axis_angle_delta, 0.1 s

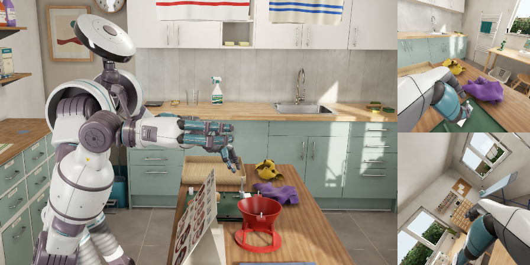R 548 -599 1394, 79 61 -6, 61 -79 3, 119, tips 21 -14 152, 30 130 154, 6 130 155. L 584 314 962, 53 -23 -81, -38 -93 2, 12, tips 22 -35 153, 23 -81 155, 9 -54 92. Base. Camera 640 -1474 1612, -13 96 -26, 99 13 1

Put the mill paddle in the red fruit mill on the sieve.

right position: 0.1 0.0 -0.1; rotation: 0.00 0.88 -0.48 0.1
left position: -0.5 1.7 -2.0; rotation: 0.08 -0.04 1.00 6.2; index: 0.1 0.0 0.0; middle: 0.0 0.0 0.0
base: 0.0 0.0 0.0
